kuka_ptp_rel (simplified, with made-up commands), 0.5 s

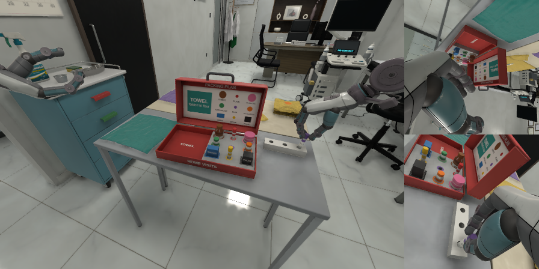R joints 111 81 -68 104 104 -63 -25, 691 -444 101, 0 0 -100, 70 71 0, 8, tips 21 44 153, 30 73 154, 5 72 154. L joints 102 73 -48 99 -36 59 -20, 779 318 337, 62 -73 27, 31 55 77, 52, tips 21 -22 153, 30 -94 155, 6 -94 154. Torso joints 277. Base. Head -6 36. Camera 266 -9 442, 80 -9 -59, -11 -99 0

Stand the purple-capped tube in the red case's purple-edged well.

R: PTP_REL {A1 7.64, A2 -5.22, A3 -1.85, A4 4.14, A5 -3.08, A6 -3.33, A7 10.65}
R: GRIP(0.0)
L: PTP_REL {A1 0.26, A2 -0.04, A3 0.06, A4 -0.02, A5 -0.09, A6 0.09, A7 0.24}
L: GRIP(52.0)
SET_torso({t1 -2.0})
